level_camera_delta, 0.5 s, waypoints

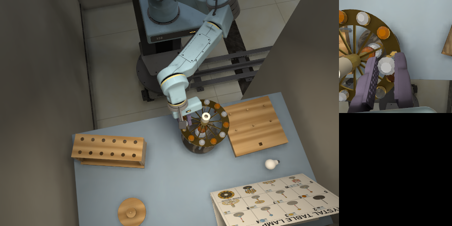R 31 893 289, 17 87 -46, -93 -1 -37, 21. Base. Camera 1947, -2 94 35, 100 2 0

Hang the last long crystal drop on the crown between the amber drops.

R500563500500500500479 B500500500
